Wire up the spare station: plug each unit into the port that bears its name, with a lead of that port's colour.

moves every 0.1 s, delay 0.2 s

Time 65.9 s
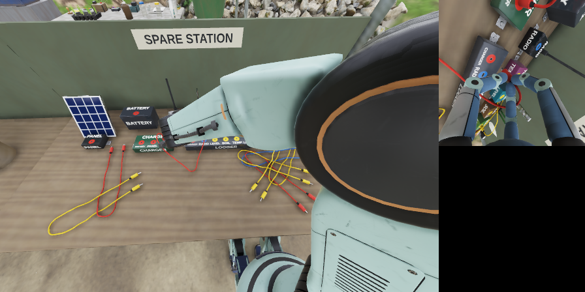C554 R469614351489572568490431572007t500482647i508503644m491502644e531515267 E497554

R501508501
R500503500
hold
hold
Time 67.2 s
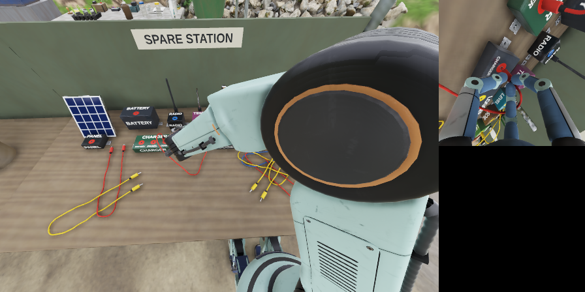C554 R470625351489572569488430571007t500482647i508503644m491502644e526518271 E497554

R499505498
hold
R500503500
hold
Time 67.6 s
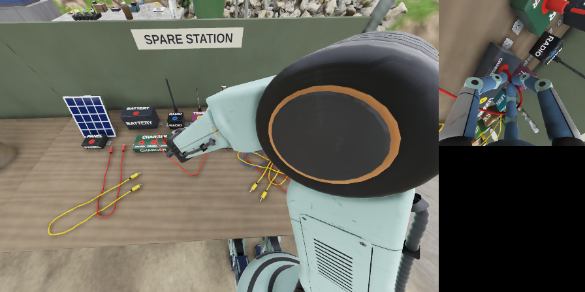C554 R470626351489572569488430571008t500482647i508504644m491503644e525519272 E497554

R500504500
R500509499
R500514497
R500518496
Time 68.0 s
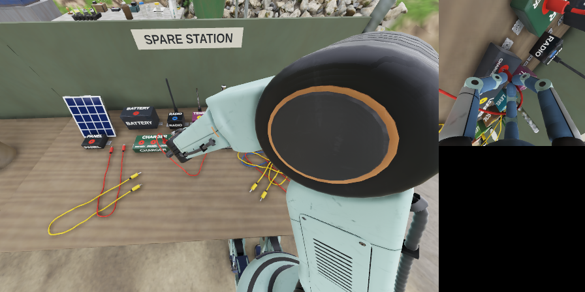C554 R470627351489571569488430571008t500482647i508504644m491504644e525519272 E497554

R500518496499500500500i490494494m510494494
R500516498i490492494m510491494
hold
Rm510488494
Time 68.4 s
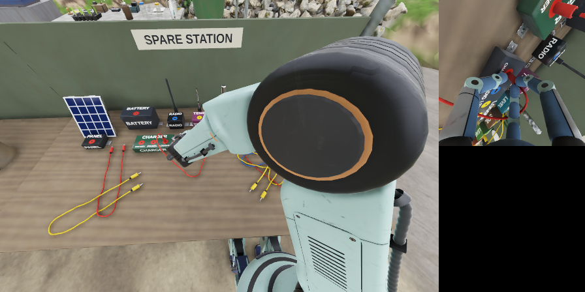C554 R470630350489571570489429570016t500482647i508512645m491513645e524520274 E497554

hold
R500511501
R499506503
R499500505
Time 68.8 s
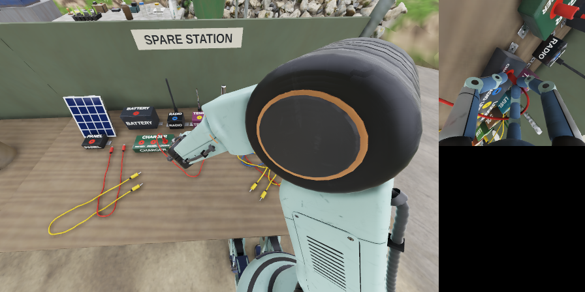C554 R470630350489570570489429569018t500482647i508514646m491514646e523520274 E497554

R499497505
R499495505
Ri490496495m510496495
R500499501i491500496m510500496
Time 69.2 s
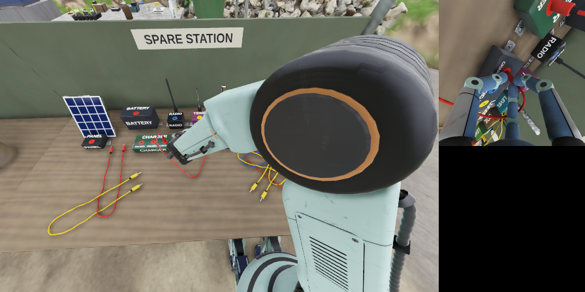C554 R470628351489571569489430570010t500482647i508506645m491506645e525520273 E497554

hold
hold
R500499500i509506502m492506502
R500496497i511507503m490506503
R502487488i511507503m490507503
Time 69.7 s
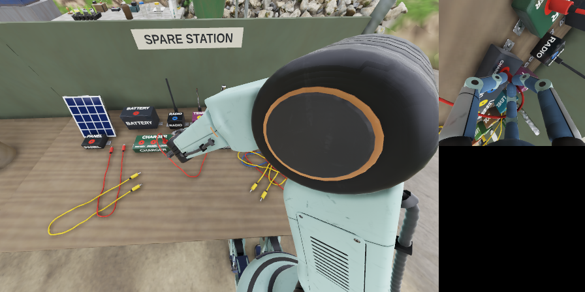C554 R470628351489572569488430571008t500482647i508504644m491504645e525520273 E497554

R504478479500499499500i504502501m496502501
R505474477500497495500i499499500m501500500
R506475480499493489500
R506481487498490484500m502499500
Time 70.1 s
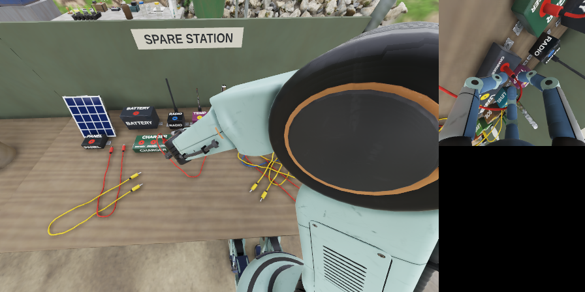C554 R471623347489572569488430571024t500482647i518511647m482511647e528516268 E497554

R507487492497487480500
R507490495495486479500
R508492497494486479500
R509493498492485480500
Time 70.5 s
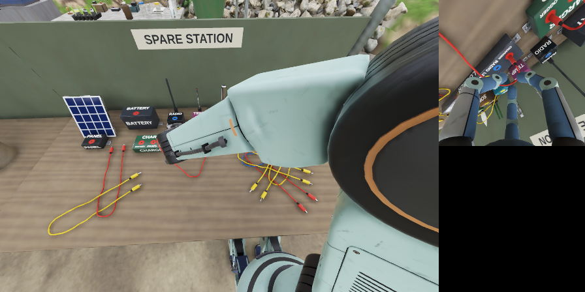C554 R474614340495575566463437568020t500482647i516509647m484510647e533512262 E497554

R511493498491485481500
R514493499489485483500
R516493499488484484500
R518493499487483485500
